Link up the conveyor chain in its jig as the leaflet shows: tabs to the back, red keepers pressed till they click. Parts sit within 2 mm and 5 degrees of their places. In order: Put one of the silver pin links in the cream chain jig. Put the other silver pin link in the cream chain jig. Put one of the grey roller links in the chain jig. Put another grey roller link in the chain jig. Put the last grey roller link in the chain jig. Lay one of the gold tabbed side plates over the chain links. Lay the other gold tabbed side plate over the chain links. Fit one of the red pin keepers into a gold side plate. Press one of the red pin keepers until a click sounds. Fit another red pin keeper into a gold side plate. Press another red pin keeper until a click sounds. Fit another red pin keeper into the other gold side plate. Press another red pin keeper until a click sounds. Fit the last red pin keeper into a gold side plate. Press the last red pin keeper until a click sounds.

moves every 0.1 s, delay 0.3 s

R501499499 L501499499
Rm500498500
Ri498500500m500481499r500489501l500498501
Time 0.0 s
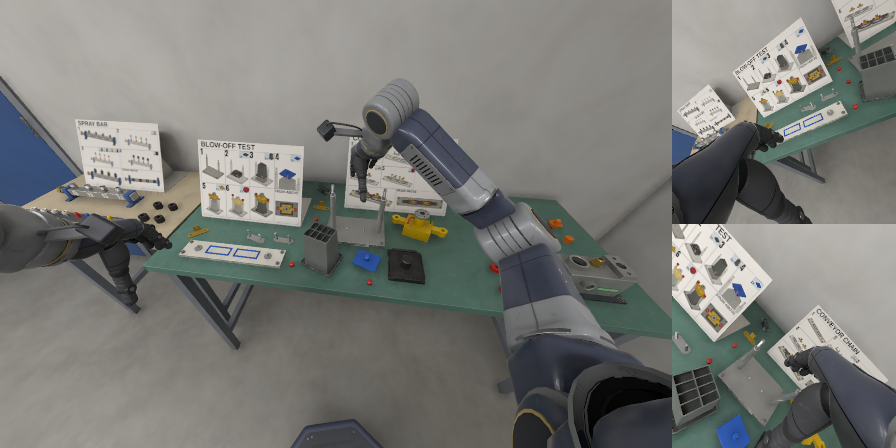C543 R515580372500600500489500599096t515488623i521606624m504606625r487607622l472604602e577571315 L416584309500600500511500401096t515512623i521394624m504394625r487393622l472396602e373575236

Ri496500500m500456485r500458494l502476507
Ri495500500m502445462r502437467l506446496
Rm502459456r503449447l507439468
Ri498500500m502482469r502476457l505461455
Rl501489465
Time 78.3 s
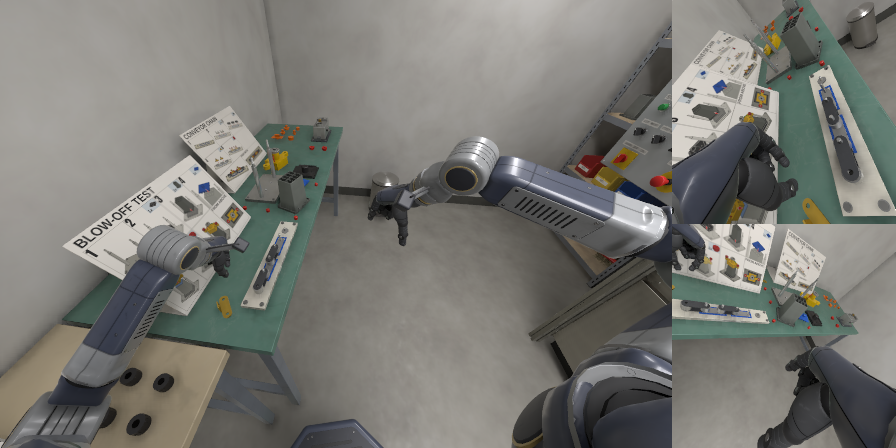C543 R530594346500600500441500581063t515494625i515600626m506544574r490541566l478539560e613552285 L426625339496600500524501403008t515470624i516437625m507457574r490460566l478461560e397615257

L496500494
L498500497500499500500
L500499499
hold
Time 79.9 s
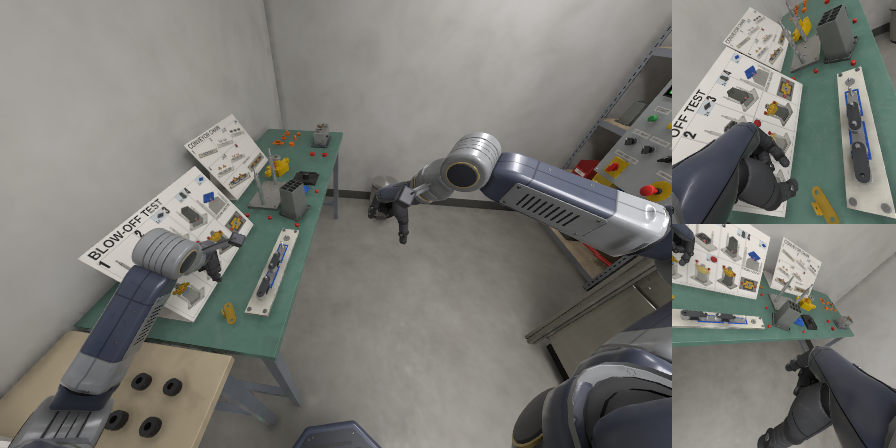C543 R530593346500600500441500581063t515494625i515600626m506544574r490541566l478539560e613553285 L423624335500600500542500409008t515470624i516437625m507457574r490460566l478461560e398617256

R500478498e499479502 L500479499e500479500
R500479499e499479502 L500479499e500479500
R500480499e499479502 L500479499e500479500
R500480499e499480502 L500480499e500480499
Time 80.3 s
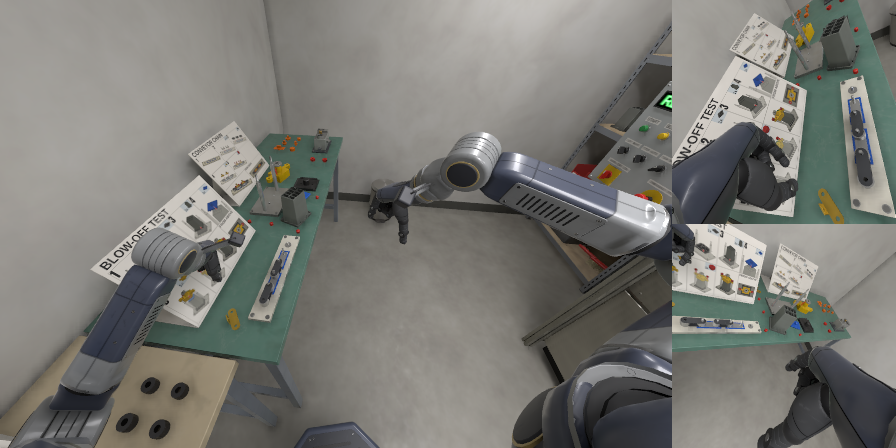C543 R530593346500600500441500581063t515494625i515600626m506544574r490541566l478539560e613553285 L423624335500600500542500409008t515470624i516437625m507457574r490460566l478461560e398617256

R500484499e500481501 L500484499e501482497
R500491498 L500491498e501488497
L500497498
hold
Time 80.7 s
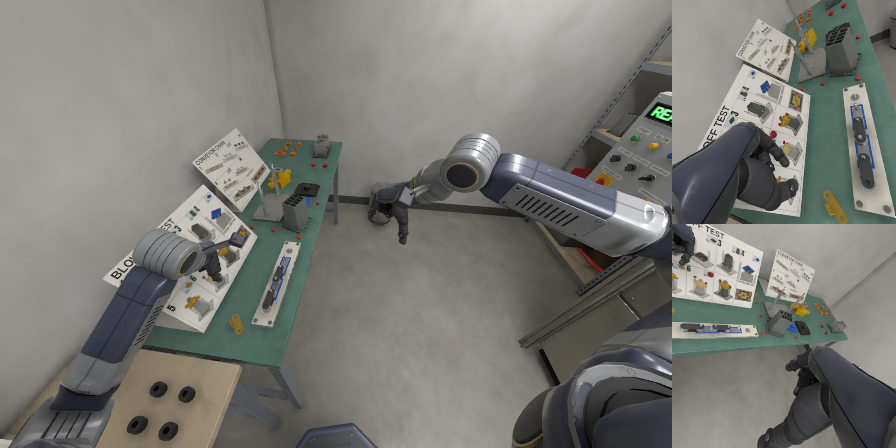C543 R530593346500600500441500581063t515494625i515600626m506544574r490541566l478539560e613553285 L423624335500600500542500409008t515470624i516437625m507457574r490460566l478461560e398617256

hold
hold
hold
Re499506503
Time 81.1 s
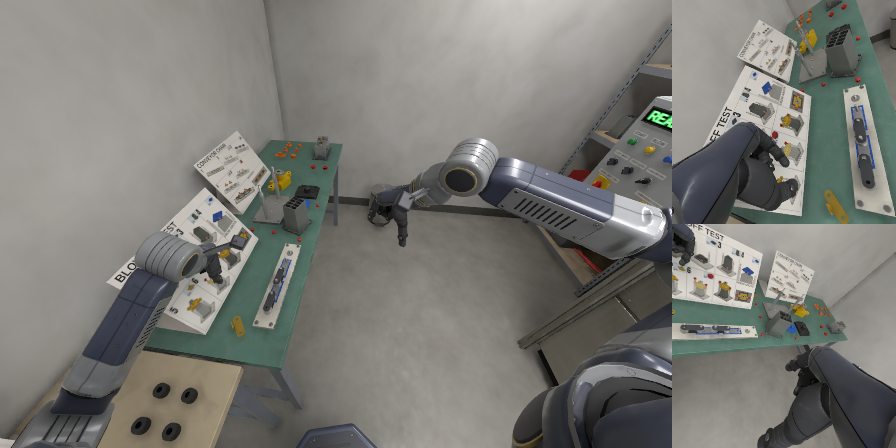C543 R530595346500600500441499581063t515494625i515600626m506544574r490541566l478539560e613552285 L423626335500600500542500409008t515470624i516437625m507457574r490460566l478461560e398617255

Re498516506
R500499499e498522507
Re497517506
hold
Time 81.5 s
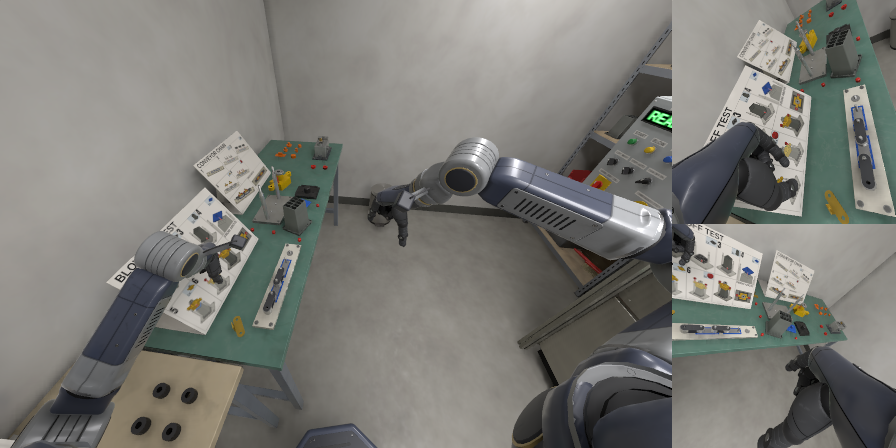C543 R530595346500600500441500581063t515494625i515600626m506544574r490541566l478539560e613553285 L423626335500600500542500409008t515470624i516437625m507457574r490460566l478461560e398617255

hold
hold
hold
hold
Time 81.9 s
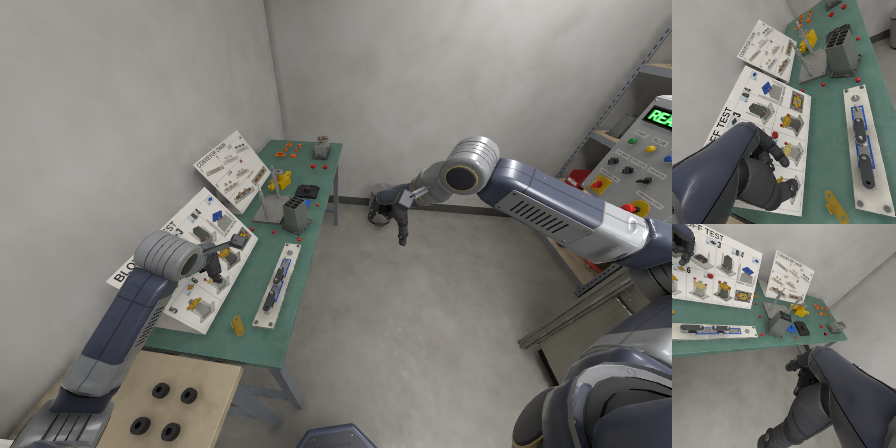C543 R530594346500600500441500581063t515494625i515600626m506544574r490541566l478539560e613559287 L423625335500600500542500409008t515470624i516437625m507457574r490460566l478461560e398617255

B501498503
B504493509
B507488515
B509484521
B512480527
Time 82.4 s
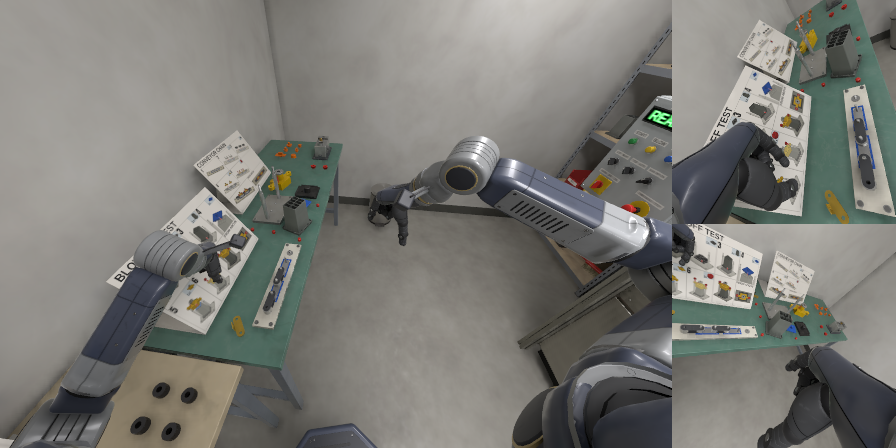C543 R530594346500600500441500581063t515494625i515600626m506544574r490541566l478539560e613559287 L423625335500600500542500409008t515470624i516437625m507457574r490460566l478461560e398616256

B515475533
B517471538
B519467544
B522464549
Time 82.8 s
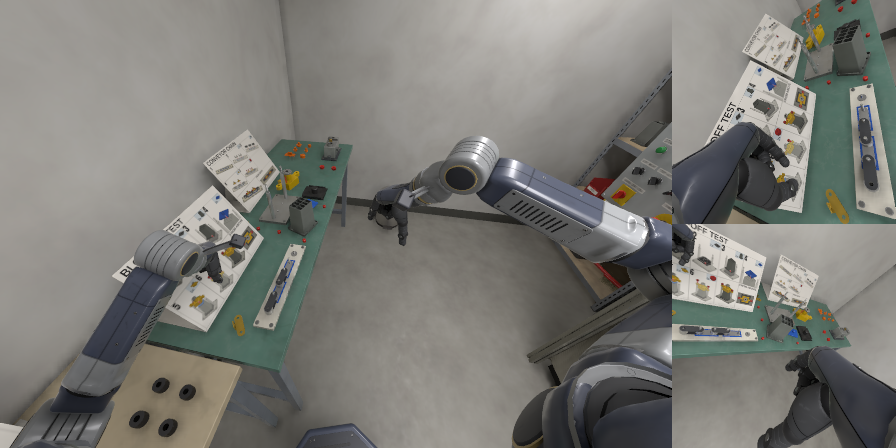C543 R530594347500600500441500581063t515494625i515600626m506544574r490541566l478539560e613559287 L423625335500600500542500409008t515470624i516437625m507457574r490460566l478461560e398616256

B525460554
B527457558
B529454563
B531451567
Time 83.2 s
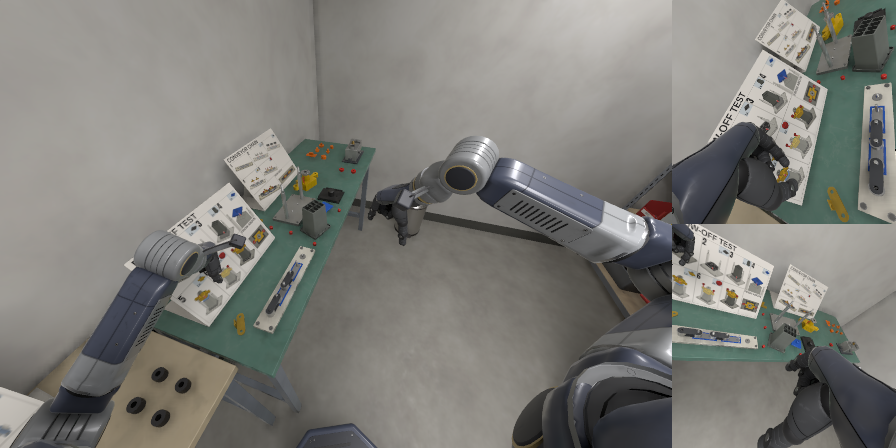C543 R530594347500600500441500581063t515494625i515600626m506544574r490541566l478539560e613559288 L423625335500600500542500409008t515470624i516437625m507457574r490460566l478461560e398616256

B533448571
B535446574
B536444576
B537443578
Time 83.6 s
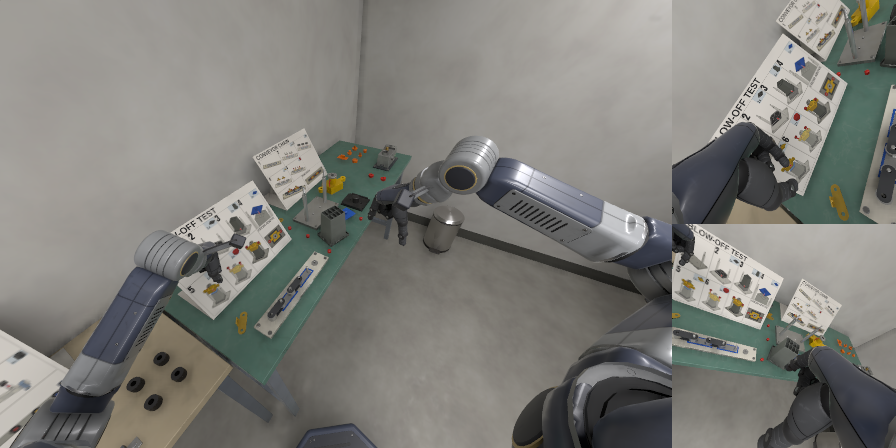C543 R530594347500600500441500581063t515494625i515600626m506544574r490541566l478539560e613559288 L423625335500600500542500409008t515470624i516437625m507457574r490460566l478461560e398616256

B538441581
B539440583
B540440583
B540439583
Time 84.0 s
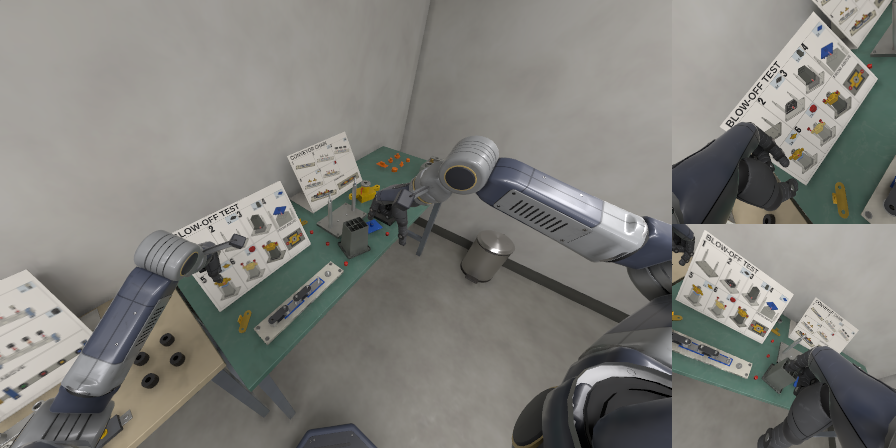C543 R530594347500600500441500581063t515494625i515600626m506544574r490541566l478539560e613559288 L423625335500600500542500409008t515470624i516437625m507457574r490460566l478461560e398616256

B540439584
B540439584
B539440583
B538441581
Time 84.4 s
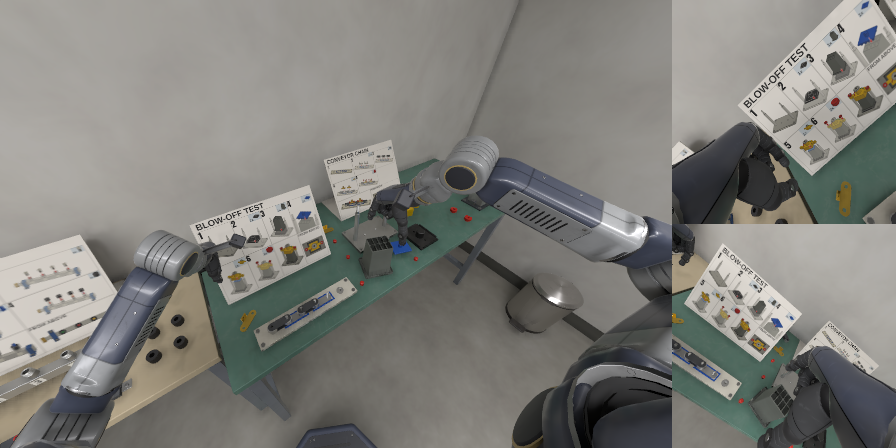C543 R530594347500600500441500581063t515494625i515600626m506544574r490541566l478539560e613559288 L423625335500600500542500409008t515470624i516437625m507457574r490460566l478461560e398616256

B538442579
B537443578
B535445575
B533448572
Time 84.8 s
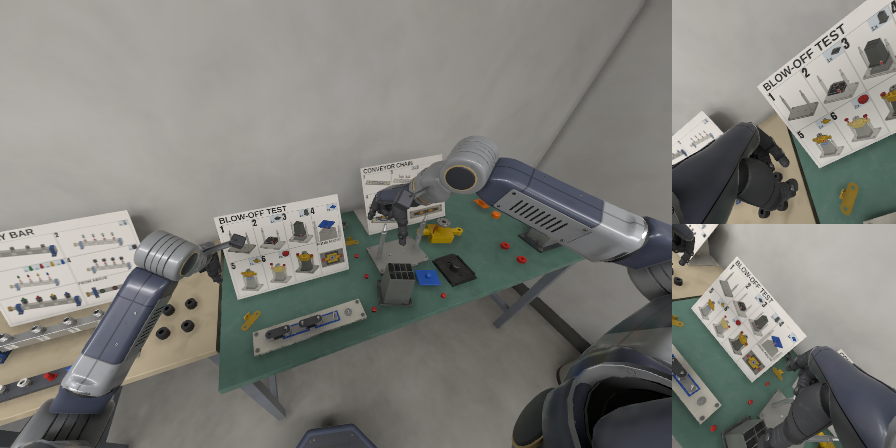C543 R530594346500600500441500581063t515494625i515600626m506544574r490541566l478539560e612559287 L423625335500600500542500409008t515470624i516437625m507457574r490460566l478461560e397616256

B532450569
B530452565
B528455560
B526459556
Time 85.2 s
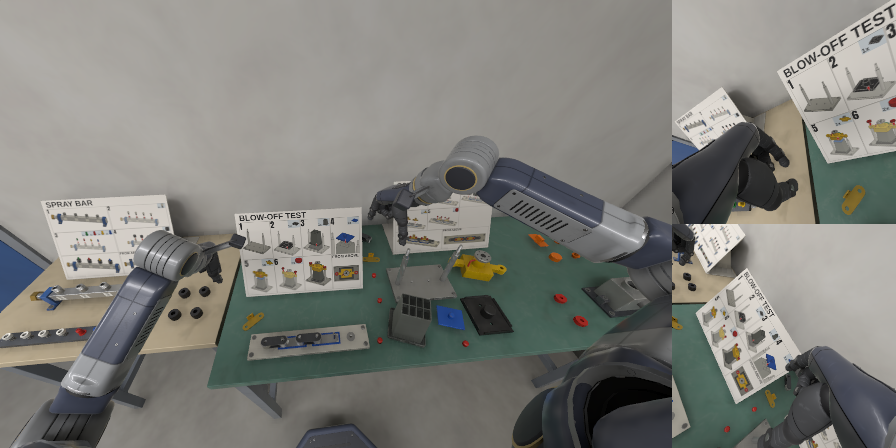C543 R530594346500600500441500581063t515494625i515600626m506544574r490541566l478539560e612559287 L423625335500600500542500409008t515470624i516437625m507457574r490460566l478461560e397616255

B524462552
B521466547
B518470541
B515473535
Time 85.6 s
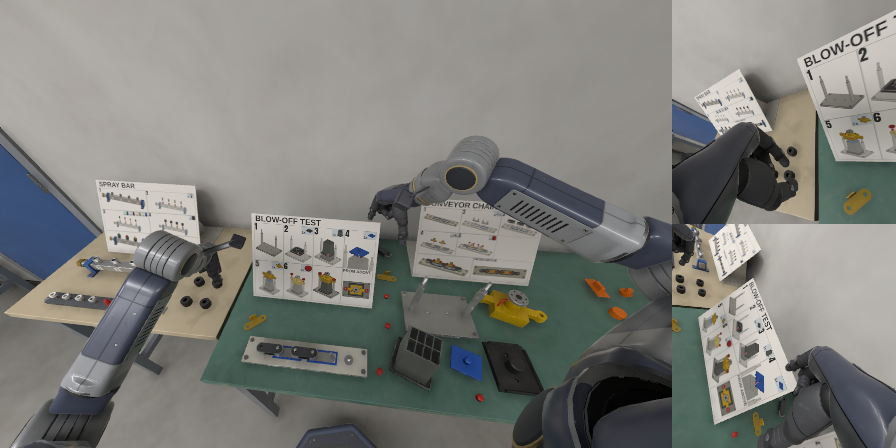C543 R530594346500600500441500581063t515494625i515600626m506544574r490541566l478539560e612559287 L423625335500600500542500409008t515470624i516437625m507457574r490460566l478461560e397616255

B513477529
B510482524
B508487518
B505491512
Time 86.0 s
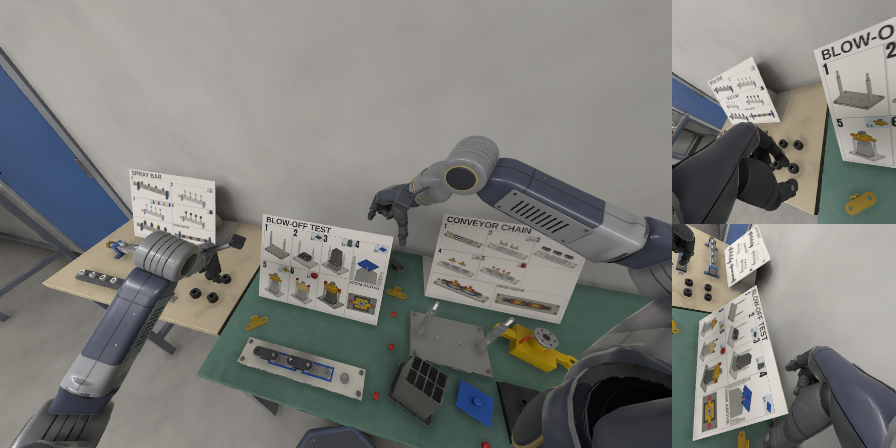C543 R530594346500600500441500581063t515494625i515600626m506544574r490541566l478539560e613559286 L423625334500600500542500409008t515470624i516437625m507457574r490460566l478461560e398616255

hold
hold
hold
hold
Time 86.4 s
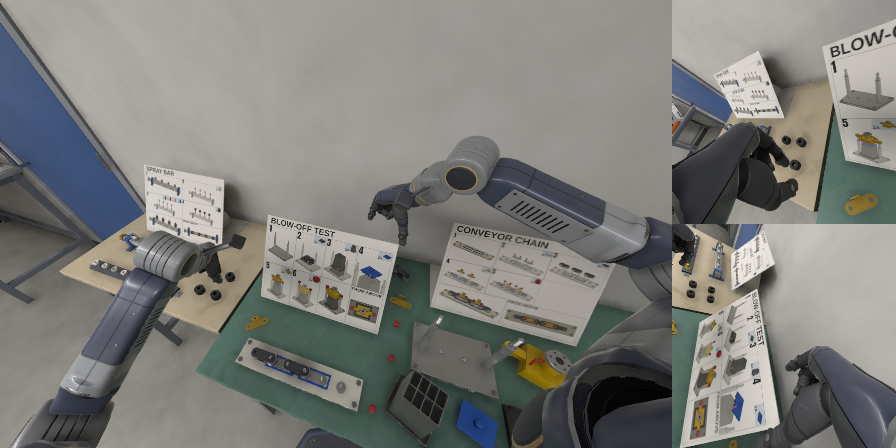C543 R530594346500600500441500581063t515494625i515600626m506544574r490541566l478539560e612559286 L423625334500600500542500409008t515470624i516437625m507457574r490460566l478461560e398616255

hold
hold
R509501506
R518502513501500499500
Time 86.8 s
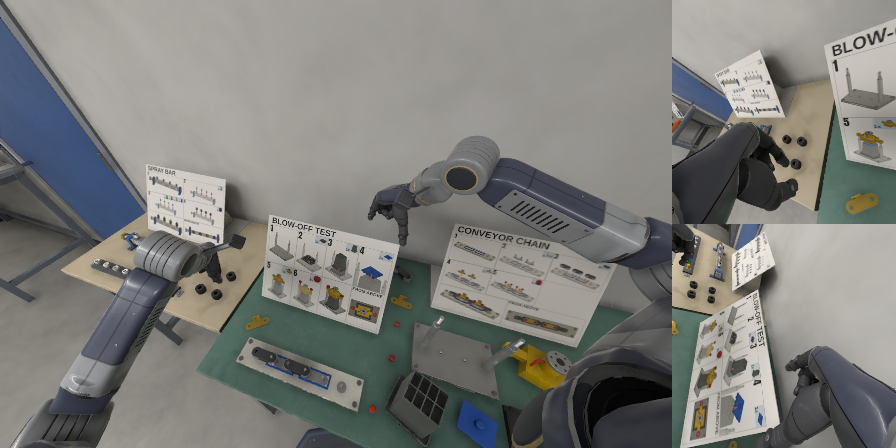C543 R530594346500600500441499581063t515494625i515600626m506544574r490541566l478539560e613559287 L423625335500600500542500409008t515470624i516437625m507457574r490460566l478461560e398617256

R527508520502500498500
R532516524502501497500e504512495
R531525524502501497500e502513496
R528532523502501497500e502518496
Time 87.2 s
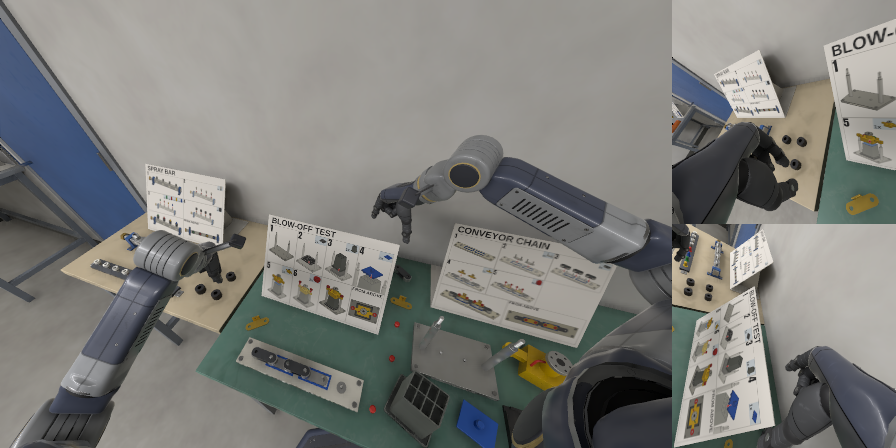C543 R534595349500600501441500581063t515494625i515600626m506544574r490541566l478539560e614561286 L423625335500600500542500409008t515470624i516437625m507457574r490460566l478461560e398616255

R524538519503500497500e501521496
R521542515503500497500e501521495
R517544512503501497500e498522498
R515546511503501497500e497524498
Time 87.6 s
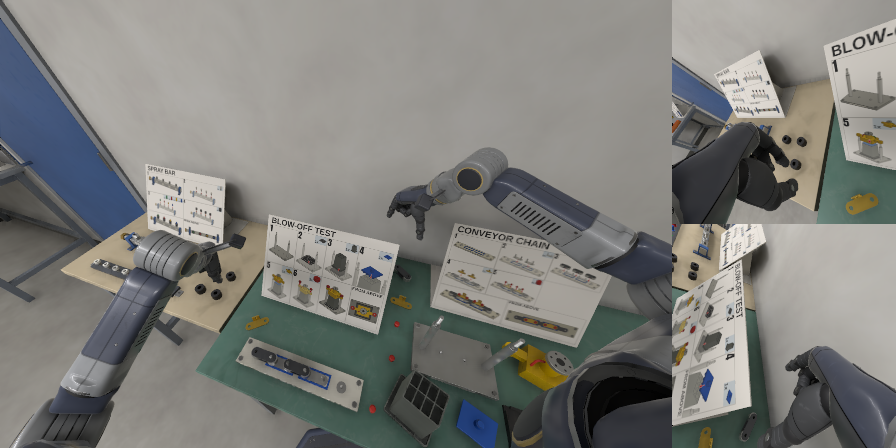C543 R547605360504600503442500581063t515494625i515600626m506544574r490541566l478539560e615567283 L423625335500600500542500409008t515470624i516437625m507457574r490460566l478461560e398616255

R513547510502501496500e496523499
R511548508502501496500e494523500
R510548508503500497500e494522499
R511547508503500497500
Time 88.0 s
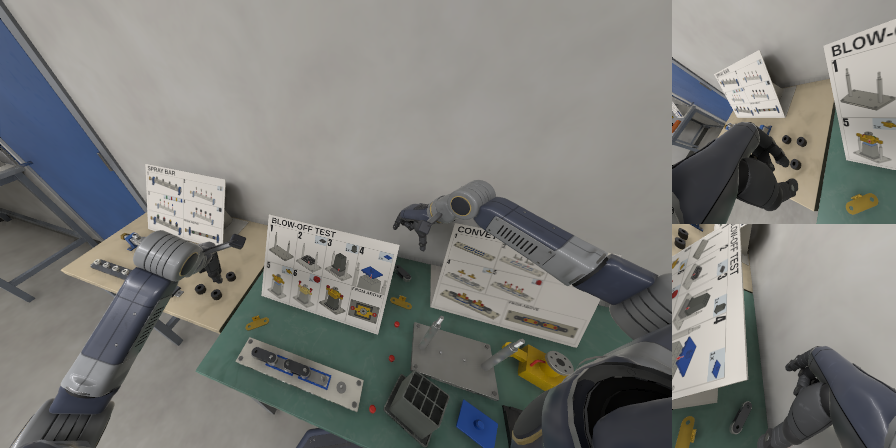C543 R555622366508599506442500582063t515494625i515600626m506544574r490541566l478539560e615577281 L423625334500600500542500409008t515470624i516437625m507457574r490460566l478461560e398616255

R511547507502501497500
R510547507502501497500
R509544507503500497500e489518503
R509538506503500497500
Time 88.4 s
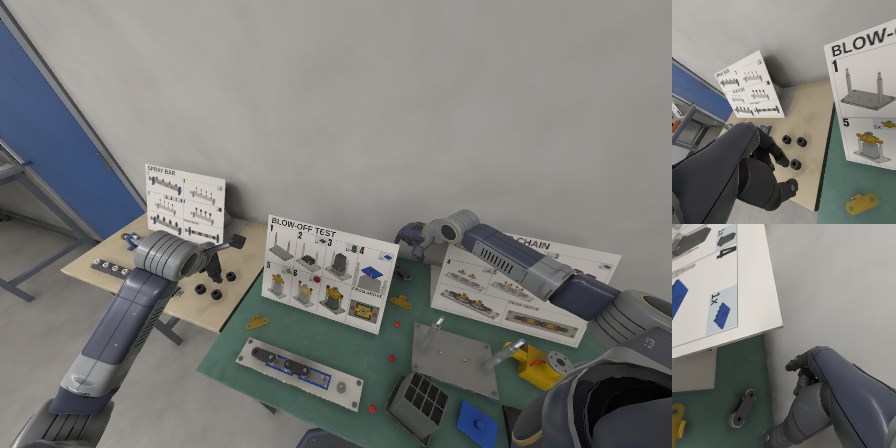C543 R561646372514599510443500582063t515494625i515600626m506544574r490541566l478539560e612587281 L423625334500600500542500409008t515470624i516437625m507457574r490460566l478461560e398616255

R507529505
R504520503501501498500
R502509501
R500502499
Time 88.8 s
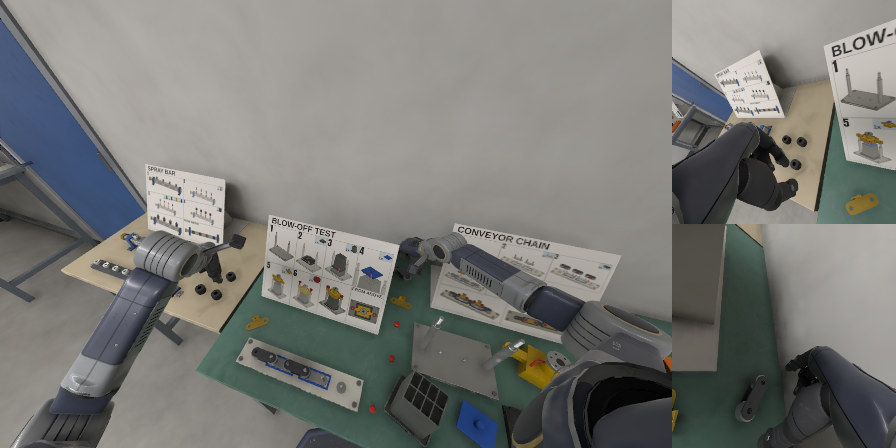C543 R565666375518598512443500582063t515494625i515600626m506544574r490541566l478539560e608596282 L423625334500600500542500409008t515470624i516437625m507457574r490460566l478461560e398617255

hold
hold
hold
hold
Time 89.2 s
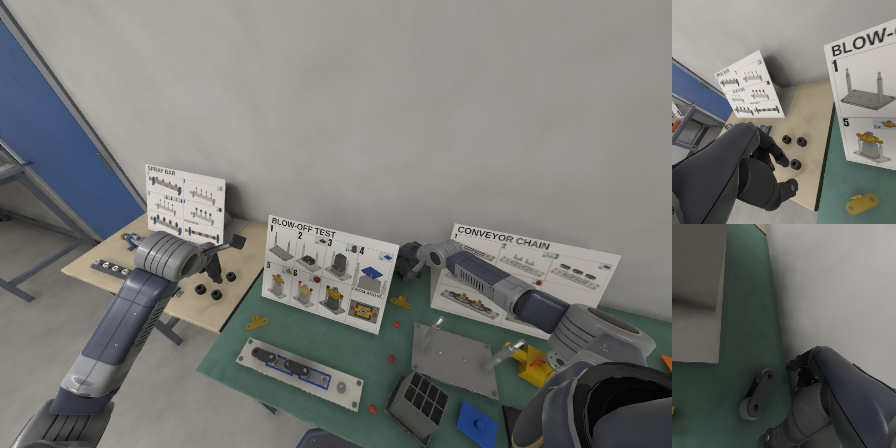C543 R567672376520597513444500583063t515494625i515600626m506544574r490541566l478539560e606598282 L423625334500600500542500409008t515470624i516437625m507457574r490460566l478461560e398617255

hold
R499498499
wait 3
R497503498501499500500
R494507498
R493512498
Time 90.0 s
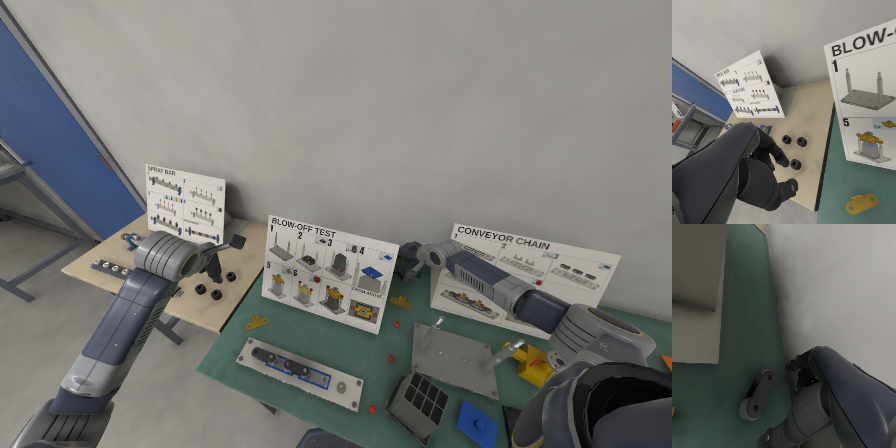C543 R567672376520597513444500583063t515494625i515600626m506544574r490541566l478539560e606598282 L423625334500600500542500409008t515470624i516437625m507457574r490460566l478461560e398617255

R494514498
R496514498500499500500
R497513498
R499509498
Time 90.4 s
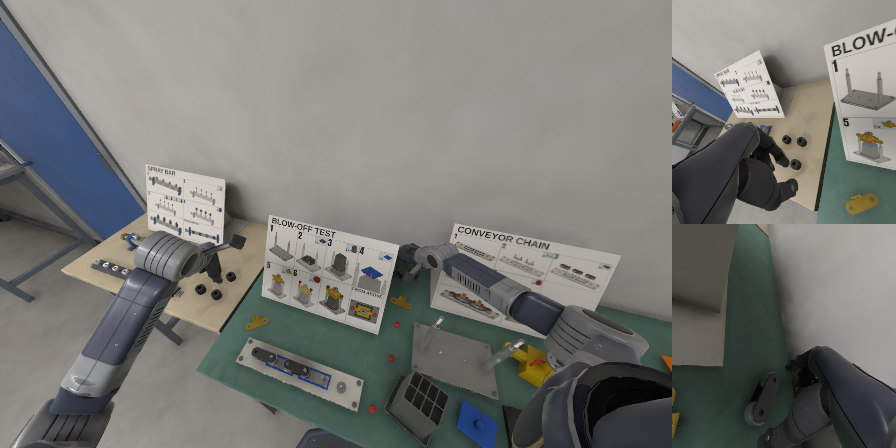C543 R565675376520597514443500582063t515494625i515600626m506544574r490541566l478539560e604600283 L423625334500600500542500409008t515470624i516437625m507457574r490460566l478461560e398617255

R499505498t500504500i500498500
Ri500497500
R500501499t500504500i500497500
Rt500504500i500496500
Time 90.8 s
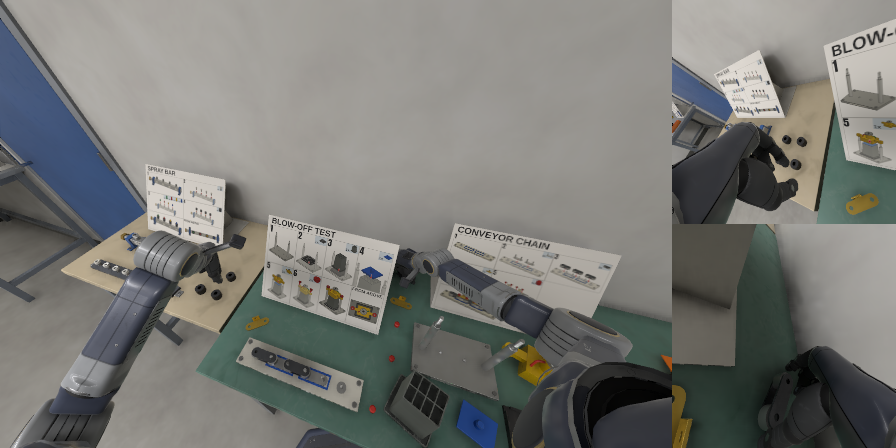C543 R563681376520597514443500582063t515494625i515600626m506544574r490541566l478539560e602603283 L423625334500600500542500409008t515470624i516437625m507457574r490460566l478461560e398617255

Rt500504500i500496500
R499499499t500504500i500496500
Rt500498500i500497500
Rt500499500i500501500
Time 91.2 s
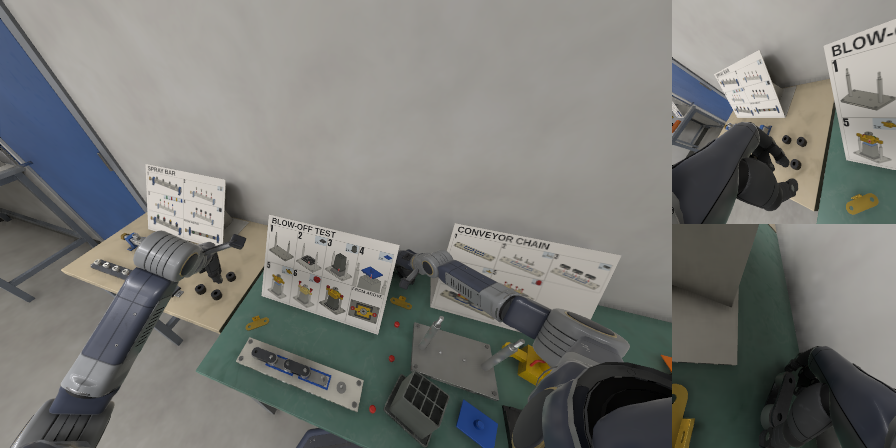C543 R563682376520597514443500582055t515499625i516595626m506544574r490541566l478539560e602603283 L423625334500600500542500409008t515470624i516437625m507457574r490460566l478461560e398617255

Rt500507501i500495501l501500499
Rt500515501i500488501m500500497r500500497l501500497
Rt500520500i500482500
Rm500500497r500500497
Rt501517500m500500497r500500497l501500497
R500497499m500500497
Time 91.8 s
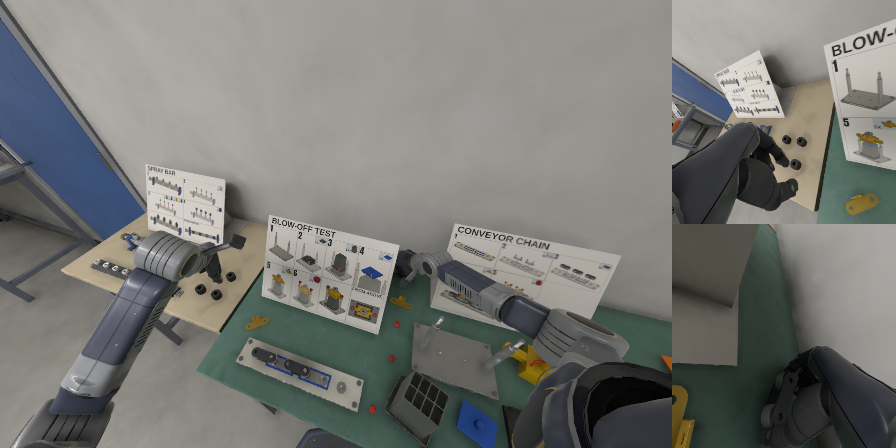C543 R563682376520597514443500582051t515501625i515592626m506544573r490540565l479539559e602603283 L423625334500600500542500409008t515470624i516437625m507457574r490460566l478461560e398617255

R502487498t500517500m500500497r500500497e506492501
R506477496m500500497r500500497l500500498
R518478486500499500500
R526483474500497500500m500500497r500501497l500501498
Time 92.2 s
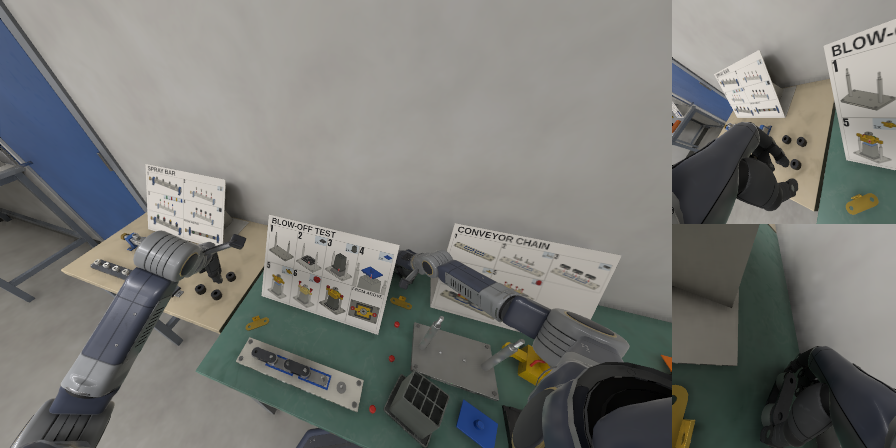C543 R563681376520597514443500582050t516503625i515591626m506544569r490540561l479539555e602603283 L423625334500600500542500409008t515470624i516437625m507457574r490460566l478461560e398617255

R518476467500494500500
R502465465500491501500e523480473
R492459465500490500500m500501498r499501499l500501499e520476477
R489458466500489500500e517476479
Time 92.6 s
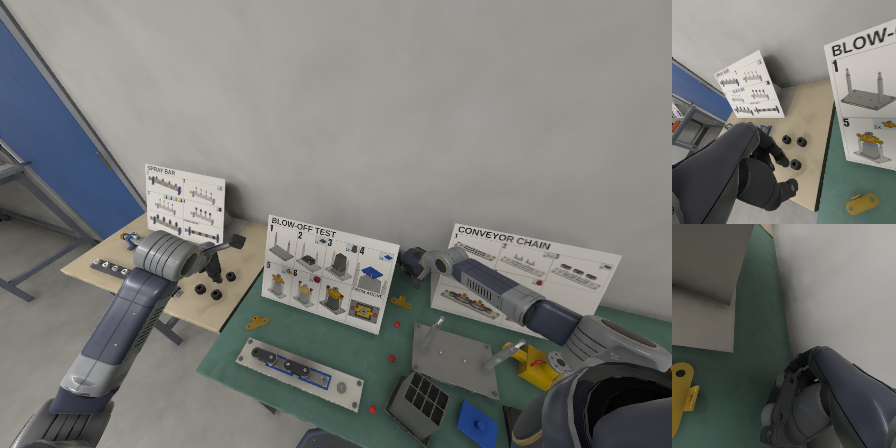C543 R570673370520597515441500581050t515503625i515591626m506544566r491540558l479540553e610599275 L423625334500600500542500409008t515470624i516437625m507457574r490460566l478461560e398616255

R488458466499489500500e515476480
R488458466499489500500t499517500r500502499l500501499e513476481
R488458466500489500500e511476480
R486461465500489500500e509477481
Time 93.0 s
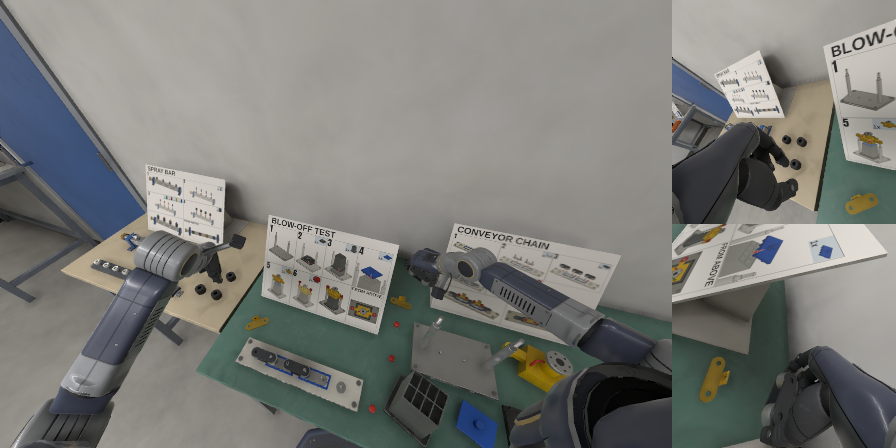C543 R569657355517597518430499571050t515503625i515591626m506545563r490542557l479541551e619590264 L423625335500600500542500409008t515470624i516437625m507457574r490460566l478461560e398617255

R479467464499489500500e506482486
R470477464499489500500e504487492
R462490467500490501500e500496501
R457503470499490501500
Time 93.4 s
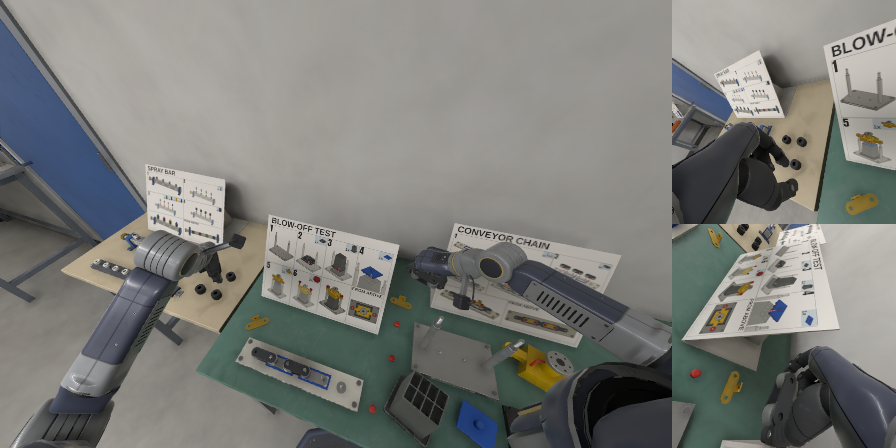C543 R564639341514597521419499559050t515503625i515591626m506545563r490543556l478542551e624579254 L423625335500600500542500409008t515470624i516437625m507457574r490460566l478461560e398616255

R455510473499489500500
R455513474500489500500
R455513474500491501500
R455513474500492500500
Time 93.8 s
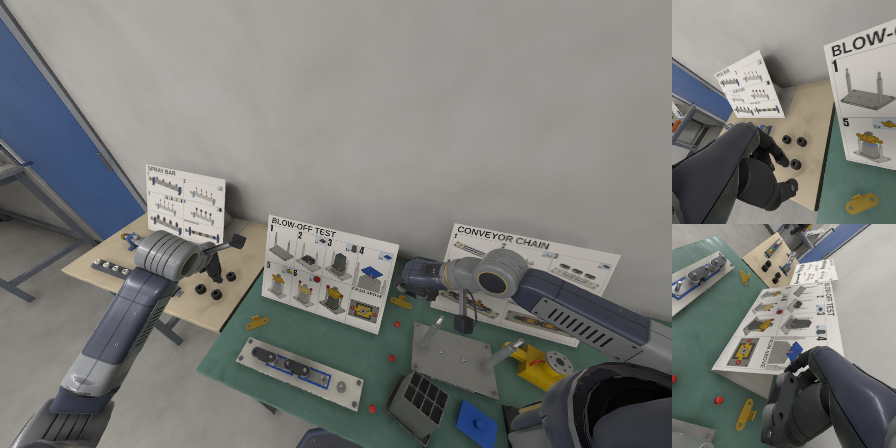C543 R548635327511597522411499546050t515503625i515591626m506545563r490543556l478542551e624578254 L423625335500600500542500409008t515470624i516437625m507457574r490460566l478461560e398616256

R455514473500495500500
R456515473
R459518471
R463521469
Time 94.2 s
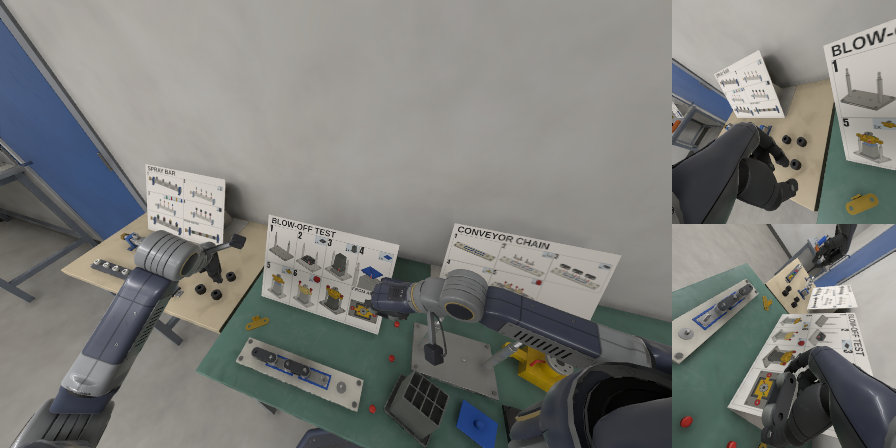C543 R529641316508597523405500532050t515503625i515591626m506545563r490543556l478542551e620588263 L423625335500600500542500409008t515470624i516437625m507457574r490460566l478461560e398616255

R468524466
R473527465
R477528466
R481527470
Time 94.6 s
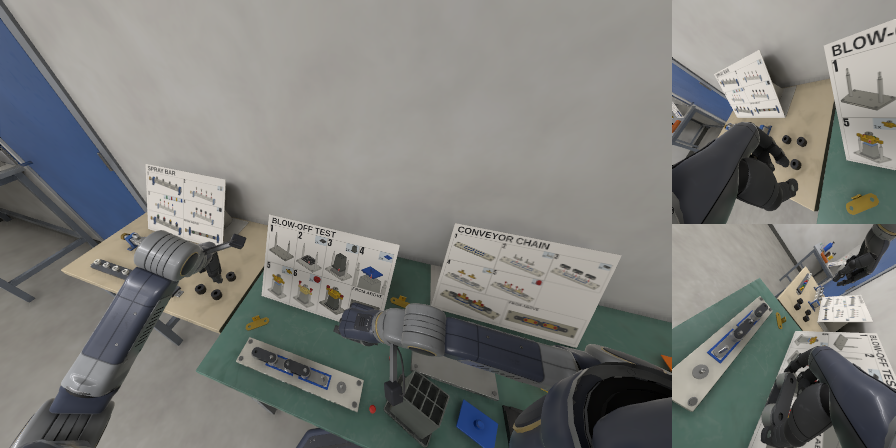C543 R511650303507597523405500531050t515503625i515591626m506545563r490543556l478542551e608607268 L423625335500600500542500409008t515470624i516437625m507457574r490460566l478461560e398616255

R487523479
R493519488
R498511495500499500500
R501503498
